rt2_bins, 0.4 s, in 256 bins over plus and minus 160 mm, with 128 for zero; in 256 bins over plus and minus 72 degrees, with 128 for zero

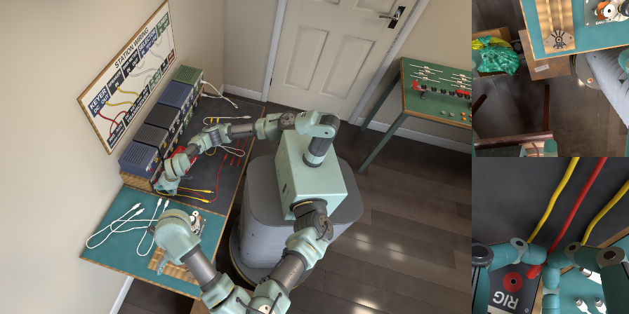R 586 -106 16, 30 -11 -95, 29 96 -2, 3, tips 0 -13 133, 4 3 133, -8 5 132. L 458 283 310, 0 0 -100, 0 -100 0, 142, tips 0 82 147, 71 -41 147, -71 -41 147. Base. Camera 359 513 1190, -7 -56 -83, -100 6 5

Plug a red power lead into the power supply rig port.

0 129 126 129 129 128 128 255 128 128 128 128 128 128 128 128 128 128 128 128 128 128 128 0 128 128 128 128 128 128 128 128 128 128 128 128
